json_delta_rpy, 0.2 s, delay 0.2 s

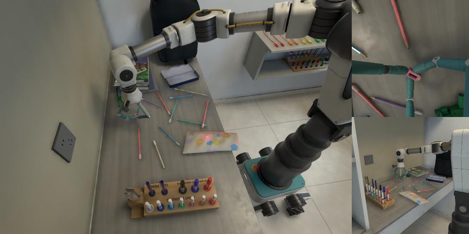R 696 -301 15, 1 0 -100, 64 -77 0, 11, tips 0 -11 167, 11 6 167, -10 5 167. Base. Camera 622 250 697, -12 -60 -79, -97 23 -3

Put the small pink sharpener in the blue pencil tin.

{"arm": {"position": {"x": -37.0, "y": -34.4, "z": 0.1}, "rotation": {"roll": -0.1, "pitch": -0.1, "yaw": -4.5}, "grip": 0.00}}
